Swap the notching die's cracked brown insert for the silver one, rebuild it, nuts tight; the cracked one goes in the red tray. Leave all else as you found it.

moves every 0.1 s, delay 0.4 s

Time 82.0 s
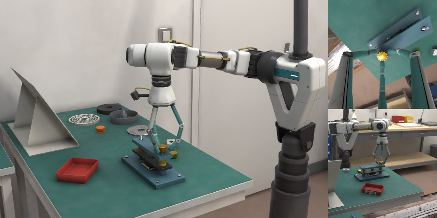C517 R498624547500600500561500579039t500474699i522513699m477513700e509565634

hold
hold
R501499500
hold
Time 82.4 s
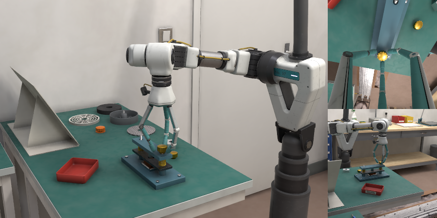C517 R498624547500600500598500519039t500474699i522513699m477513700e509565634

hold
Rt500502500i498499500m502499500
R502499500500498500500t500504500i496498500m504497500
R502499500500495500500
R502499500500492500500t500504500i496498500m504498500
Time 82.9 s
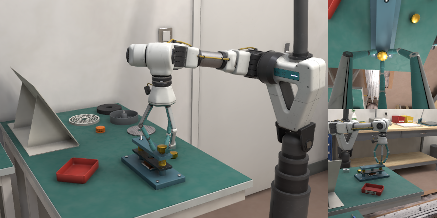C517 R498624546500600500600500509039t500474699i522513699m477513700e509565634

R502499500500487500500t500504500i496498500m504498500
R501498500500480500500t500504500i496497500m505498500
R501498500500470500500t500502499i496497498m505498498
R501498500500459501500t500508497i489492495m513494495
R502499500500446501500t500514495i482488492m520489492
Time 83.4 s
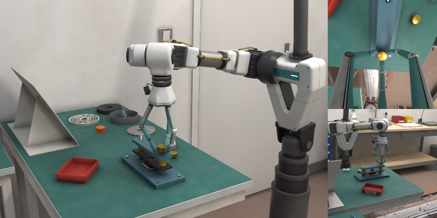C517 R498624546500600500599500513031t500478699i519511699m481510700e509565634

R502498500500436501500t500515495i480487492m522489492
R502497500500430500500
R502497500500427500500
R501497500500426500500
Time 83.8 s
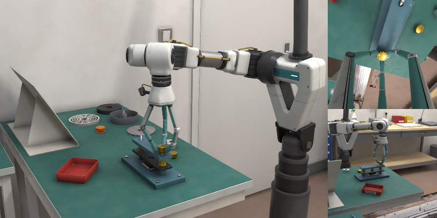C517 R498624547500600500592500540027t500480699i517511699m482509699e509565634

R502497500500426501500
R502497500500426501500
R502497500500425501500
R502497500500425500500
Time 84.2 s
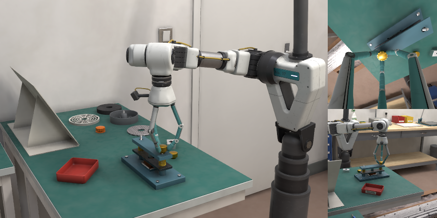C517 R498624547500600500542500591026t500481698i516510699m483509699e509566634

R502496500500425500500
R502496500500426500500i482487493m522490492
R502496500500426500500
R502496500500425500500
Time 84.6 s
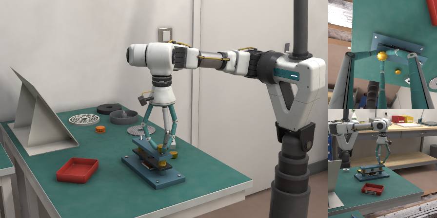C517 R498624547500600500463500593026t500481698i516510699m483509699e509566634

R501496500500425500500
R502496500500425500500
R502496500500426500500
R502496500500426500500
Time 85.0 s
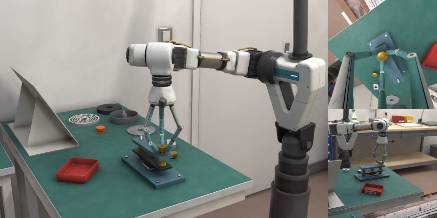C517 R498624547500600500407500537026t500481698i516510699m483509699e509566634

R501498500500429501500i480488492m520489492
R501499499500448500500
R501499499500470500500
R502498500
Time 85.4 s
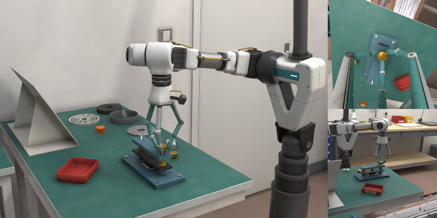C517 R498623547500600500409500458026t500481698i517509699m484510699e509567634

hold
hold
hold
R502490500
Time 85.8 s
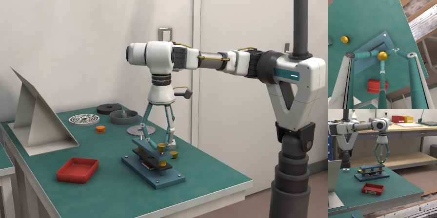C517 R498623546500600500451500413026t500481698i517509699m484510699e509567634

R503483500
R508476502500503501500
R516477506500507501500i479489492m519488492
R529492512500514500500
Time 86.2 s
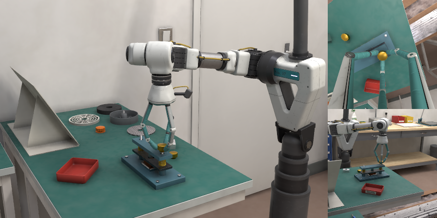C517 R498623547500600500454500411026t500481698i517509699m484510699e509567634

R540510516500519500500
R546529518500522499500e489515519
R547540519500523499500
R547546519501523499500
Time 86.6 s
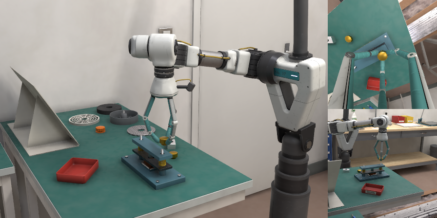C517 R499617547500600500452500412026t500481698i517510699m484510699e509564634

R545547518501522499500
R537545514500518500500
R529540511500514500500
R518534507
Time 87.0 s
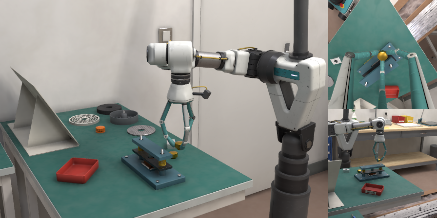C517 R512623552500600500434499425026t500481698i517510699m484509699e506567640

R510527503
R504521501
R502516500
R501511500
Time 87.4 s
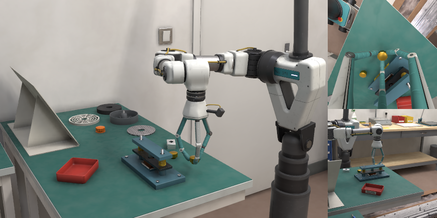C517 R525640557499600500419499441026t500481698i517510699m483509699e504574643

R501505500
hold
hold
Rt500507498i490494496m511494496
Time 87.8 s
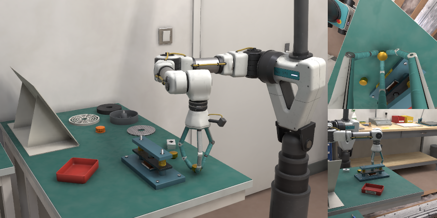C517 R526647558500600500418500443026t500481698i517510699m483509699e504578644

Rt500501500i500500501m500500501
Rt500499500i501500500m499500500
Rt500499500i501501500m499501500
Rt500498499i501501499m499501499
Rt500498500i502501500m498501500
